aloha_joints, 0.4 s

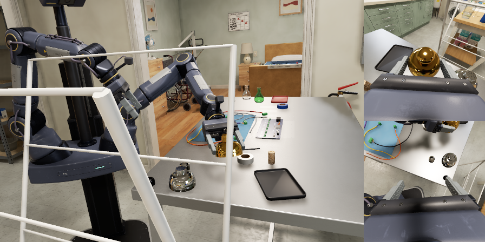R joints -69 37 -18 84 16 51 145, 338 238 225, 9 50 -86, 99 -17 0, 110. L joints -82 -43 -107 104 30 5 81, 519 497 103, 92 -7 -40, -7 -100 1, 84. Torso joints 477. Camera 1280 199 466, -93 19 -30, 23 97 -9
[-1.436, -0.757, -1.869, 1.817, 0.528, 0.094, 1.414, 0.76, -1.200, 0.638, -0.317, 1.459, 0.273, 0.891, 2.531, 1.00, 0.477]

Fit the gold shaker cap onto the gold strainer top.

[-1.643, -0.783, -1.957, 1.722, 0.627, -0.265, 1.475, 0.67, -1.200, 0.638, -0.317, 1.459, 0.273, 0.891, 2.531, 1.00, 0.477]
